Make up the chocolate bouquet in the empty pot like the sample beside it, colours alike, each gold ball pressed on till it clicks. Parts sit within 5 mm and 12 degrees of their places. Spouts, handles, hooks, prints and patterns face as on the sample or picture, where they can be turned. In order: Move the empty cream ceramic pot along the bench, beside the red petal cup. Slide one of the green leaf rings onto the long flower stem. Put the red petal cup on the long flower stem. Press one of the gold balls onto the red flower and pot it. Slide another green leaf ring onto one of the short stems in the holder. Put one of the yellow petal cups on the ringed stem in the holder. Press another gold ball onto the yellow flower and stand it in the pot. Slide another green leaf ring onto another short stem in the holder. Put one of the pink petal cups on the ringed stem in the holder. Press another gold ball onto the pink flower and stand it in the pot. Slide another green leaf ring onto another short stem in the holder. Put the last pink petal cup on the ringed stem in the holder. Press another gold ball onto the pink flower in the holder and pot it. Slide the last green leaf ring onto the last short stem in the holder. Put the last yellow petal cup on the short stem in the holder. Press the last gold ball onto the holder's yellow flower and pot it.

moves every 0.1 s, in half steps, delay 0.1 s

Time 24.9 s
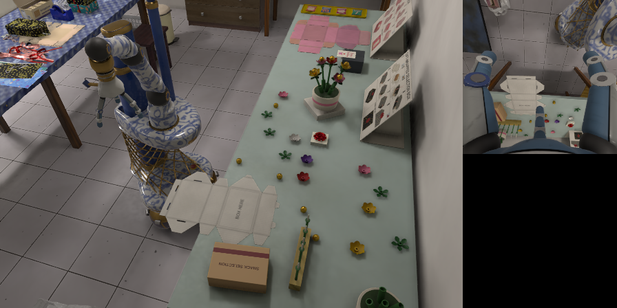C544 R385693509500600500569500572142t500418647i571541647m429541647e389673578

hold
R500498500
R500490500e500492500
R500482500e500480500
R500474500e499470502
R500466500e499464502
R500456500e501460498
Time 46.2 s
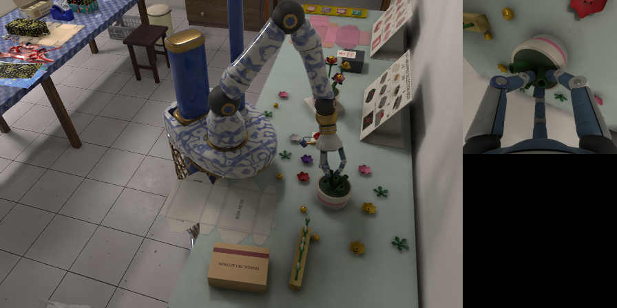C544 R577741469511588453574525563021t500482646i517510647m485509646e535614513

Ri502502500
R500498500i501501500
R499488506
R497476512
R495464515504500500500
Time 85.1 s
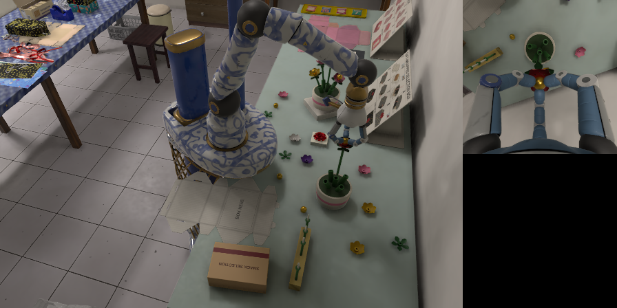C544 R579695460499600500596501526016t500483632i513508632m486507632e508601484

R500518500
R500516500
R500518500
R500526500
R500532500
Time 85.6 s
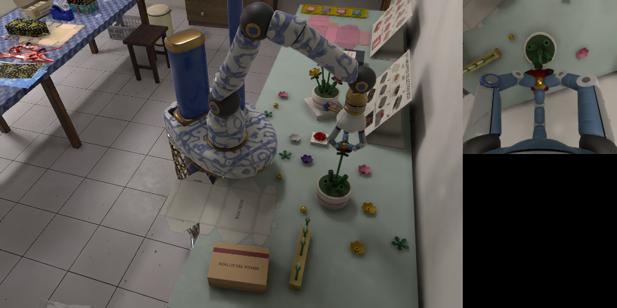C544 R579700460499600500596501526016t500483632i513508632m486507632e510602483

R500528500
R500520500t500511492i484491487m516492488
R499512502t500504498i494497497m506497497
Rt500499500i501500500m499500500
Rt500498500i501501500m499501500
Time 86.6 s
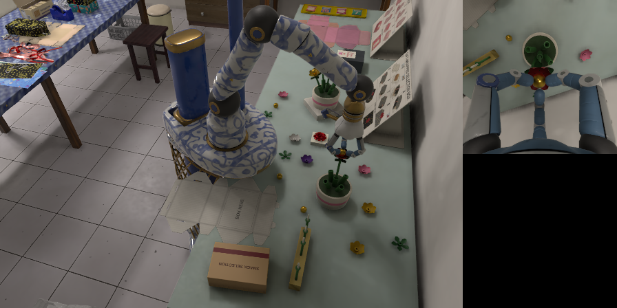C544 R579707460499600500596501526023t500480632i516510633m483509632e513603481

Rt500500501m499501500
R500496500
R501482498
R502468495
R515462481498502499500t500503498i497498498m503498498
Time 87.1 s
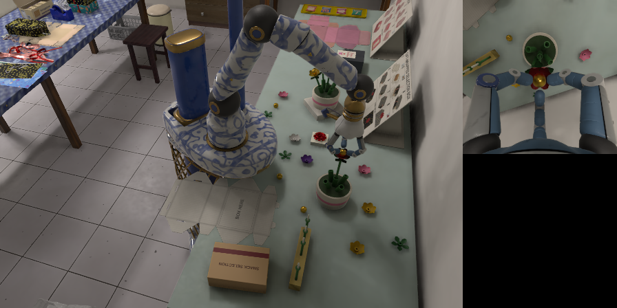C544 R579706460499600500596501526026t500479633i518511633m482510632e512603481

R533466464497504497500t500501500i499499500m502499500
R550492446498506495500t500502499i497498499m503499499
R559520432496506494500t500500501i500500501m500501501
R563546427496506494500
R561560431497506492500
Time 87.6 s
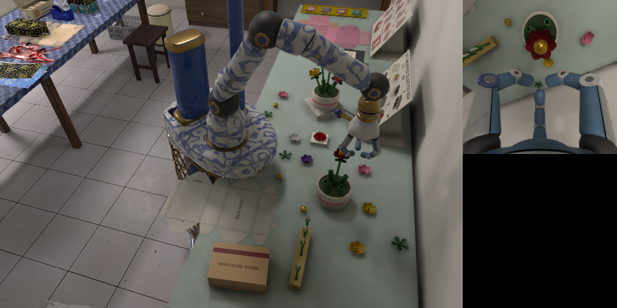C544 R589701449502600497597499523021t500481632i516509632m484509632e517607476

R558570434495506491500
R556574437495506491500
R555578441497506492500
R552582442496504494500
R549584445494504493500
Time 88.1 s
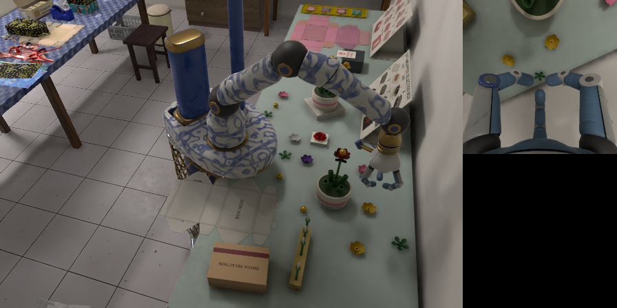C544 R604719431507600495598494518023t500481633i516509633m483510632e532622464

R545588448494504493500
R544590450497504492500
R543590451497504492500
R543590451496504494500
R541584457496504494500
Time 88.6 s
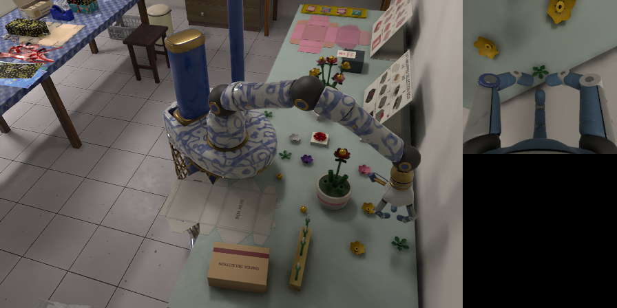C544 R616742417511599492598490514023t500481633i516509633m483510632e544645455

R531566465
R519542476498502495500
R509520489
hold
hold
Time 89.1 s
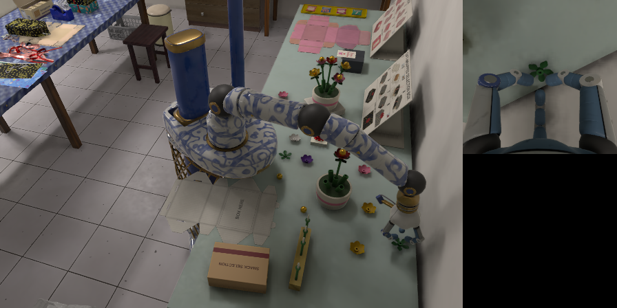C544 R623757409514599491598487512023t500481633i516509633m483510632e549664452

R500500500
R501502498
R503514499
R503526497498502499500
R506534496
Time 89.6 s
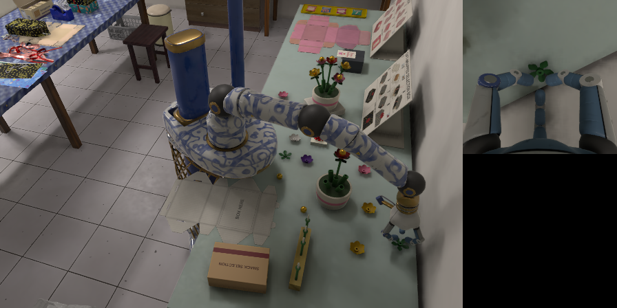C544 R624758409514599490598487512023t500481633i516509633m483510632e550665452

R506538496
R505534498
R503526497
hold
R500512500t500501501i498499501m502499501
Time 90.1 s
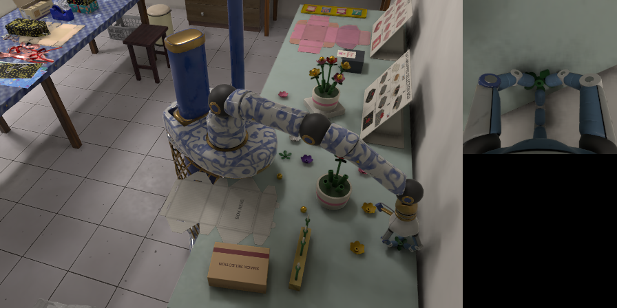C544 R625766408514598489598487511021t500482632i516509632m484510632e551673453

Rt500503501i497498501m503498501
Rt500503501i497498501m503498500
Rt500503501i497498501m504497500
Rt500497502i498498502m504498501
Ri502500502m503498501
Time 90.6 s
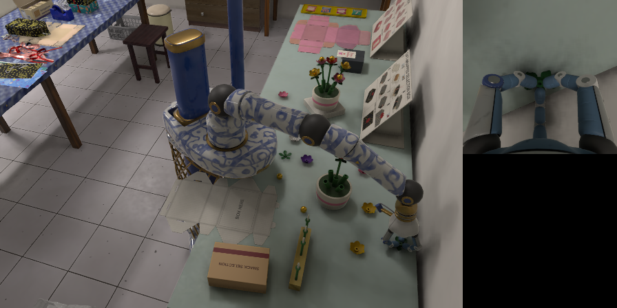C544 R625767408514598489598487512013t500486631i512508631m487508632e551674453

Rm504498500
Rt500501500i499499499m502499498
Rt500503499i496498498m503498497
hold
R499506502
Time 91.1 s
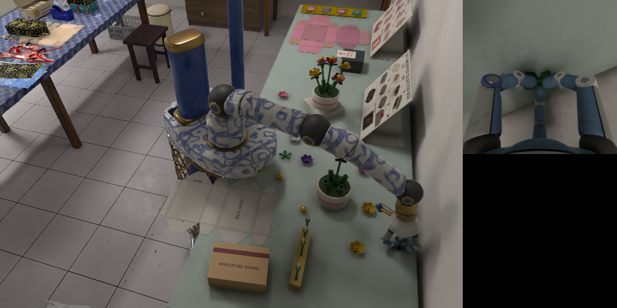C544 R625767408515598489598487512010t500485631i511507631m490506632e551674453

R499492502
R496474500
R477452497502504501500i497497498m504498497
R452440494504510502500t500503498
R430438491503514503500
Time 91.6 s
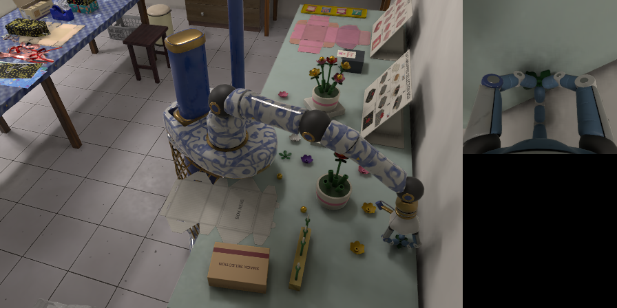C544 R623762408514598489599487510010t500485632i511507632m490505632e550667452

R413438488505514504500i496497497
R405442486505516504500
R402446485505518504500
R402450485506518507500
R400452484506518507500
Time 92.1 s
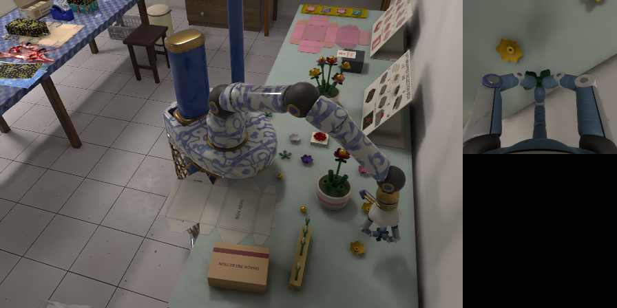C544 R601746405511599491599489496010t500485632i511507632m490505632e537641450

R397458485506518507500
R397460485506518505500
R397462485506518505500
R395462484506518505500
R395464486506520507500
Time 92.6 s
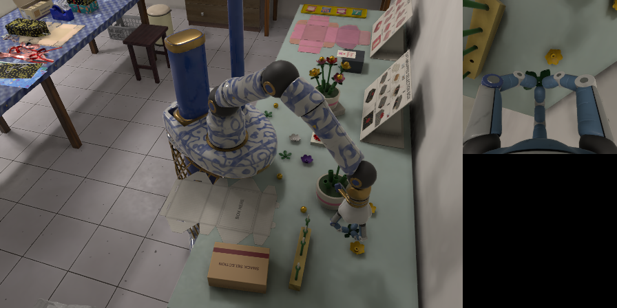C544 R574735402506600494598493479010t500485632i511507632m490505632e521625450

R395466484506520507500
R397472485506518505500
R404482486506516505500
R426492489505514504500i497498498m502498499
R453500492503510503500
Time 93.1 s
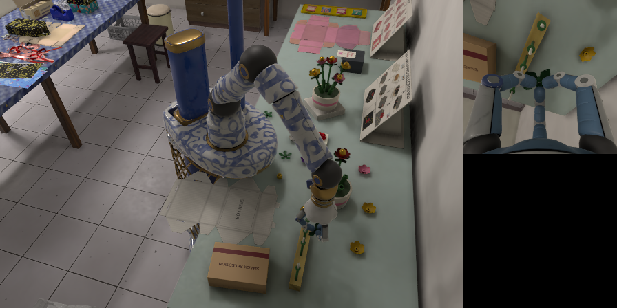C544 R546727398501600498593498463010t500485632i511507632m490505632e507615453

R477502497t500502499i498498499m502499500
Rm502499499
hold
hold
R501512498493500501500
